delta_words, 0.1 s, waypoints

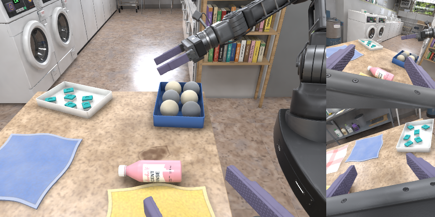R -15 313 727, -89 42 -17, -11 15 98, 110. L 37 258 196, -43 7 90, 90 3 43, 110. Camera 537, -1 55 83, 100 2 0

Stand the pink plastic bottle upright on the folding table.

R left 35 down 9 near 59 tipaway 4 cw 5 tipright 9 L left 1 down 1 near 1 tipaway 0
